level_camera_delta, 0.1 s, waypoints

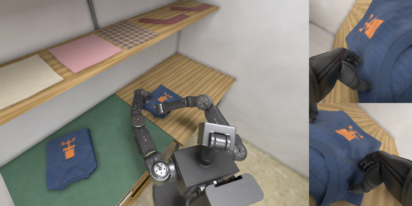R 102 967 743, -6 99 9, 62 -3 78, 57, tips 13 5 105, 18 75 105, 4 74 105, -11 75 102, -23 73 92. L -40 967 881, -9 99 13, -63 4 -78, 56, tips 12 -6 104, 17 -75 105, 4 -75 105, -10 -74 102, -24 -76 91. Base. Camera 1766, 2 75 66, 100 -2 0

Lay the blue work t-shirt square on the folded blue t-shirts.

R499503501500500500510t499492499i500503500m500502501r500500500l500503499 L500503499500500500511t501511499i501497499m500500500r500500500l500500500 B500501499
